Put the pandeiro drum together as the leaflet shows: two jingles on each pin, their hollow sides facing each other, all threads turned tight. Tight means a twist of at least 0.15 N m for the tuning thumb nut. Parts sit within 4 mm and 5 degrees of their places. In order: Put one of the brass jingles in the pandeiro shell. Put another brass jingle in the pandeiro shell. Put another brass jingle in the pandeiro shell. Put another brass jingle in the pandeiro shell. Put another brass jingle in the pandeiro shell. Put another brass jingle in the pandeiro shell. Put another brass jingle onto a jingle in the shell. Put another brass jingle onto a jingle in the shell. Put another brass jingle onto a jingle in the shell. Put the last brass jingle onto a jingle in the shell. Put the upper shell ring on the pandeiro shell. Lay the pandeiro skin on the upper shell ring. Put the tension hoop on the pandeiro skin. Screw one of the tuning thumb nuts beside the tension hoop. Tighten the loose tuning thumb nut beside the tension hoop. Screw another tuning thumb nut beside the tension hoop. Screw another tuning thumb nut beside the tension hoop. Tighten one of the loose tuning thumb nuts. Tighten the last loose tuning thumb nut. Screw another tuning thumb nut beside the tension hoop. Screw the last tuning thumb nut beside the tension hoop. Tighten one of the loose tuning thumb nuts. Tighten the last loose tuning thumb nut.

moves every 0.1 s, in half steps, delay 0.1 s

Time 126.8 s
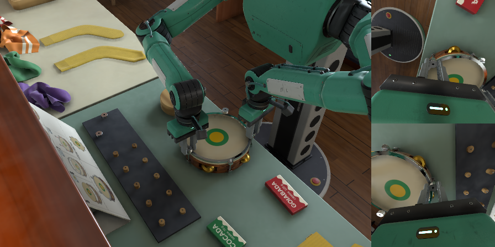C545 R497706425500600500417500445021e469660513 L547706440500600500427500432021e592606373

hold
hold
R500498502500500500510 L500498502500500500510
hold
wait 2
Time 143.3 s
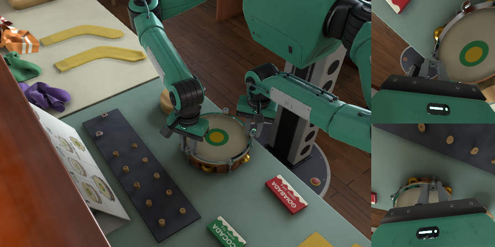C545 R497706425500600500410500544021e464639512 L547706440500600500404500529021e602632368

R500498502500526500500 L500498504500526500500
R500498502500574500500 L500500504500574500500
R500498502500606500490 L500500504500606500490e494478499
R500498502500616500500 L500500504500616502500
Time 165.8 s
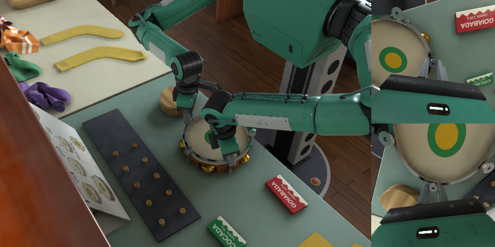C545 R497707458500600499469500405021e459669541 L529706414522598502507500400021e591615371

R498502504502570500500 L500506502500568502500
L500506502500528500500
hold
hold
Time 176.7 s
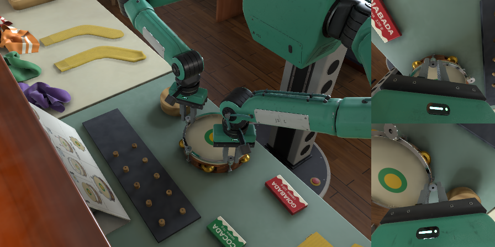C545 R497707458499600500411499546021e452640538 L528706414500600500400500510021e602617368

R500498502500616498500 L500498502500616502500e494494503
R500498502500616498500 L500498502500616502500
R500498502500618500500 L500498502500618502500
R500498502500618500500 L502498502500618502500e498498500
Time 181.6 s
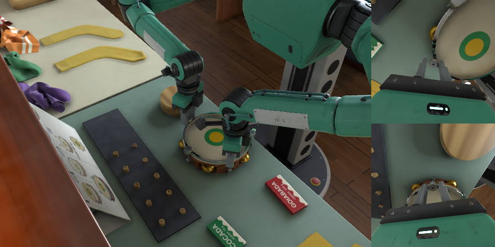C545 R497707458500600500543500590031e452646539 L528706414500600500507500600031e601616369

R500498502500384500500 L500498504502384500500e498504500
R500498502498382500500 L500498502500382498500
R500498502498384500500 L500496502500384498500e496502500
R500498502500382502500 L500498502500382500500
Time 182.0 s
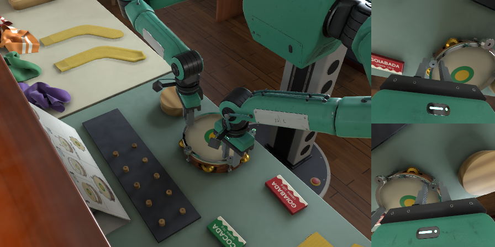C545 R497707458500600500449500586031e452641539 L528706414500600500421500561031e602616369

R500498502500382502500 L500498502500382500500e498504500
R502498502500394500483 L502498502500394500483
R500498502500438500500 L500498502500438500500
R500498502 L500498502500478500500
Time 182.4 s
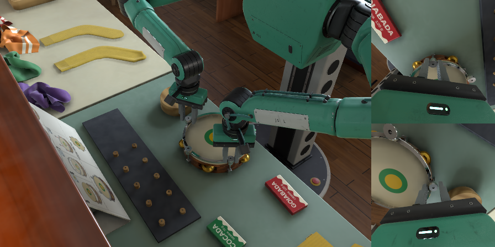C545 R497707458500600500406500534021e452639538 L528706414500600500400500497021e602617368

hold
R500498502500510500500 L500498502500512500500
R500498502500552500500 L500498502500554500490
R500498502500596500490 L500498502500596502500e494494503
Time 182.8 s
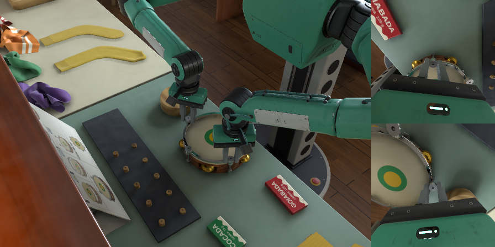C545 R497707458500600500408500538021e452639538 L528706414500600500400500501021e602617368

R500498502500614500500 L500498504500614502500
R500498502500616500500e500510502 L500498504500616502500
R500498502500616500500 L500498502500616502500
R500498502500618500500 L500498502500618502500e498496500
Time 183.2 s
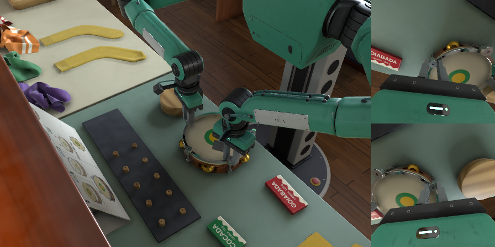C545 R497707458500600500466500594021e452641538 L528706414500600500433500575021e602617369

R500498504500618500500 L500498502500618502500
R500498504500618498500 L500498502500616502500e498494500
R500498504500618498500 L502498502500616502500
R500498502500616500500 L502498502500618502500e494496503
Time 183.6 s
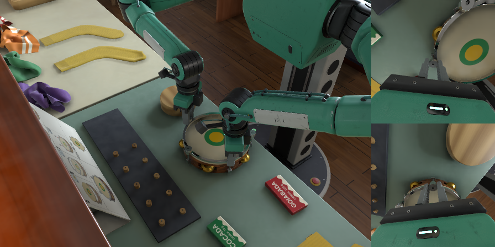C545 R497707458500600500560500580021e452646539 L528706414500600501525499597021e601616369

R500498502502616500500 L502498502498618500500
R500498504502618500500 L502498502498616500500
R500498504500616500500 L502498502500616500500e496498500
R500498504500616500500 L502498502500616502500
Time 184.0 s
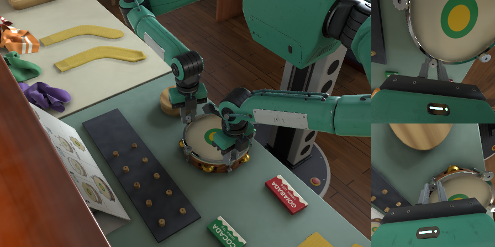C545 R497707458500600500600500506021e453650540 L528706414501600501590499543021e601615369

R500498504500618498500 L502498502498618502500e494496503
R500498502500618498500 L502498502498618502500
R500498502500620498500 L502498502498620500500e494496501
R500498502500616498500 L502498500498616500500
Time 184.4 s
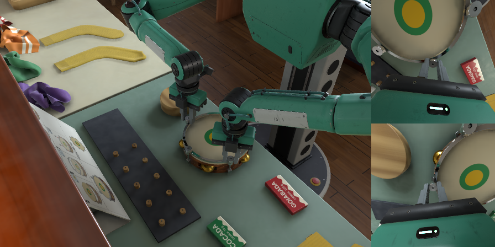C545 R497707458500600500576500435021e454655540 L528706414501600500595499468021e601614369

R502498504500612498500 L500498500500608502500e494496503
R502498502500604500500 L500498502500598500500
R500498502500580500500 L502498502500574500500
R500498502500552500500 L502498502500550500500
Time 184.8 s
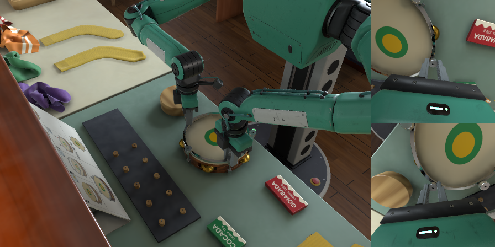C545 R497707458500600500508500400021e456660541 L528706414501600500547499412021e600613369

R500498502500532500500 L502498504500532500500
R500498502500522500500 L502498504500520500500
R500498500500516500500 L502498504500514500500
R500498500500510500500 L502498504500510500500
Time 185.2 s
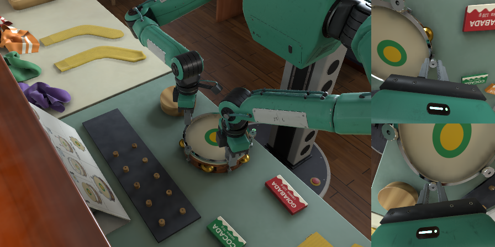C545 R497707458500600500486500401021e457662541 L528706414500600500528500404021e600614369

hold
hold
R500498500498502500512 L502498504500502500512
hold
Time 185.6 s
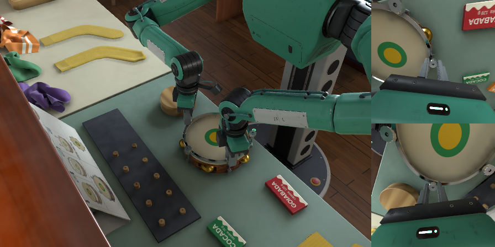C545 R497707458500600501484501401021e457662541 L528706414500600500525500403023e600614369

hold
hold
R502494502 L500494502
R502474504 L500474502500500502500e504484502
R499452510498500500537 L508452497500500502537
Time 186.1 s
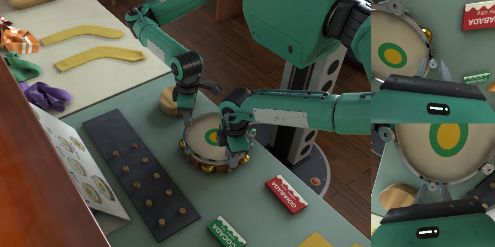C545 R497706458500600500483500401033e457662541 L528706414501600500524500403033e601614369

R490436537e479464529 L530436482
R483432562e467440550 L552432466
R482440573e469442562 L560440463
R483454566 L554454466
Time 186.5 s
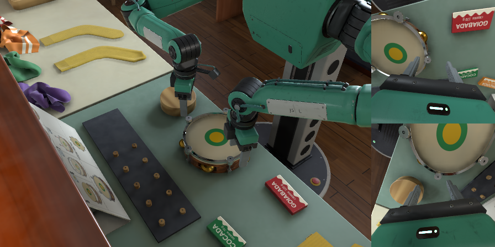C545 R495694464500600499483499402070e452654546 L534694410499600500524500403070e612609368

R486470550 L539468473
R490482531 L526480483
R496490517
L504496498
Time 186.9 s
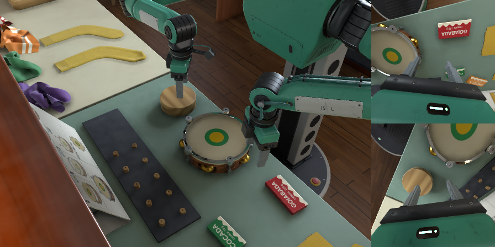C545 R492687475500600499483499402070e449648557 L543686403499600500524500403070e627609368

hold
hold
hold
hold
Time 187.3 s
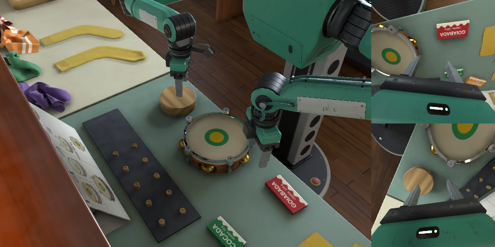C545 R492687476500600499483499402070e449648557 L543686403500600500524500403070e627608368

hold
hold
hold
hold
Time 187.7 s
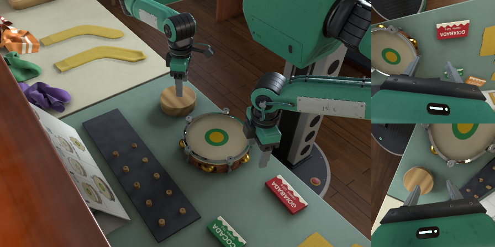C545 R492687476500600499483499402070e449648557 L543686403500600500524500403070e627608368

hold
hold
hold
hold
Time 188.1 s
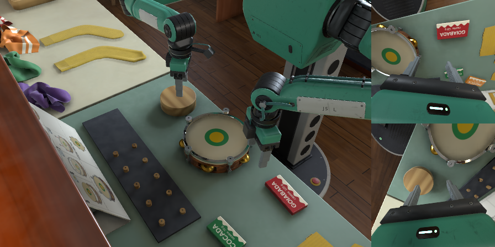C545 R492687476500600499483499402070e449648557 L543686403500600500524500403070e627608368

done
